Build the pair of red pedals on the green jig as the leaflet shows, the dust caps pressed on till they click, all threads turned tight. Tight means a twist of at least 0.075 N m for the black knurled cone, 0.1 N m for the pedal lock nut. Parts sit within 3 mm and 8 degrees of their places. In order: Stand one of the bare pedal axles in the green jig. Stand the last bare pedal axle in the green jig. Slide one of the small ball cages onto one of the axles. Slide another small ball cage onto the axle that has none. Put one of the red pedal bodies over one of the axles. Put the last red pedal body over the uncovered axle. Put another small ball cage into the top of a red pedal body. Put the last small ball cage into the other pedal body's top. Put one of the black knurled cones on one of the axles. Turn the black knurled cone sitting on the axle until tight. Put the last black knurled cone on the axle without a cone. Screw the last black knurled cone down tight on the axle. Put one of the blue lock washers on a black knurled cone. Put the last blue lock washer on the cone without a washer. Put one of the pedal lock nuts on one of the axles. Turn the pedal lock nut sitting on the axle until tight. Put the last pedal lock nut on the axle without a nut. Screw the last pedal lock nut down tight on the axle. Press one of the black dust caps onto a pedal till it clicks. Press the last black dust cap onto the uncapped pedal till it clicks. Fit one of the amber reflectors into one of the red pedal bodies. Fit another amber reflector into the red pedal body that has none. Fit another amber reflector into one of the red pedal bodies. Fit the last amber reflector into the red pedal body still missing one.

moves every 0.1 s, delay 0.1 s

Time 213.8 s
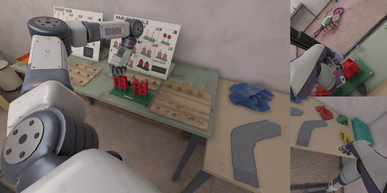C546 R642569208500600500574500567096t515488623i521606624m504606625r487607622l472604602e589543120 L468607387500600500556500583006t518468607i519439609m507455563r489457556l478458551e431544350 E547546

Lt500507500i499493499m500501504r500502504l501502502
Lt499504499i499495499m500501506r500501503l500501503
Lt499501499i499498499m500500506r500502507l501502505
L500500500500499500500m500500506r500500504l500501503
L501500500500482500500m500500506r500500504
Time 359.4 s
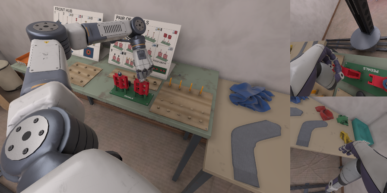C546 R642569208500600500574500567096t515488623i521606624m504606625r487607622l472604602e590543120 L494605376500600500474500596000t519458604i520449605m506455563r490457556l478458551e431547350 E547546

L503501501501509500500t498501501i499499502
L503502501501509500500t500487493i502511494m500501507r500502506l501502505
L504502501500509500500t503475481i505521483m500500498r500499498l500499498
L504502501500509501500t505471475i507525477r500500497l501500497
L504501501500510501500m500500497r500500497l501499497
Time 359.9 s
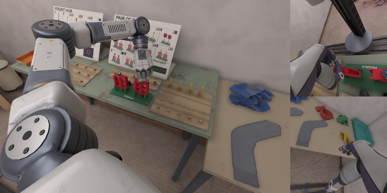C546 R642569208500600500574500567096t515488623i521606624m504606625r487607622l472604602e590543120 L494605376500600500490500599000t519458606i519449607m507457570r490459562l479461556e434546351 E547546

L504502501500510500500t505471474i507525476m500500497r500500497l501499498
L504502500500509500500m500500497l500500498e509495503
L504502500501509501500m500500497r500499497l500500498
L504501500501509501500i507526475m500500497l500500498
L504502500500509500500t505471473m500500497r500499497l500499498
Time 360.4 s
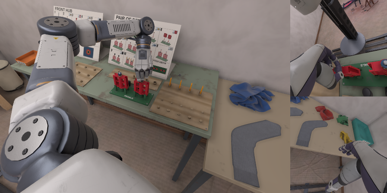C546 R642569208500600500574500567096t515488623i521606624m504606625r487607622l472604602e590543120 L493605376500600500505500600000t519457606i519449607m507457566r490459558l479460553e438545352 E547546

L504502500500509500500i507527474l500499498
Lm500499498r500499498
Ll500499499
Lm500499499r499499499
hold
Li507527474
Lt503480482i505520483m500500502r500501502l500501501
Lt500497495i501502495m500501507r500502506l501501503
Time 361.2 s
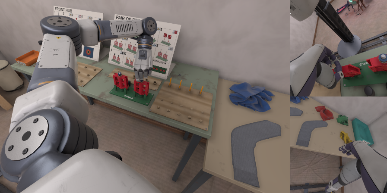C546 R642569208500600500574500567096t515488623i521606624m504606625r487607622l472604602e590543120 L493605376500600500513500599000t520457606i519449607m507456564r490458557l478459552e439544352 E547546

Lt498512501i498488500m500502508r501503507l501503506
Lt498515502i498486501m500501506r500501507l501502507
Lm499500506
Lt496512503m499499503r500499503
Lt499504499m500499503r500500502l500500501
